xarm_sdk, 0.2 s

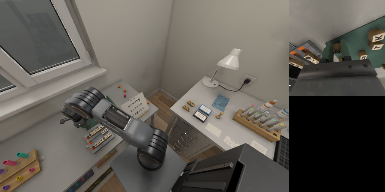R 551 214 37, 0 0 -100, 95 -30 0, 23. Base. Camera -3 113 742, 48 -45 -75, -69 -73 0
arm.set_servo_cartesian([550.7, 214.3, 37.4, 179.9, -0.3, 72.6])
arm.set_gripper_position(209)
base.move(0.0, 0.0, 0.0)

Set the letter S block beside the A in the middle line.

arm.set_servo_cartesian([549.9, 214.3, 58.9, 180.0, -0.2, 72.6])
arm.set_gripper_position(173)
base.move(0.1, 0.0, 0.0)
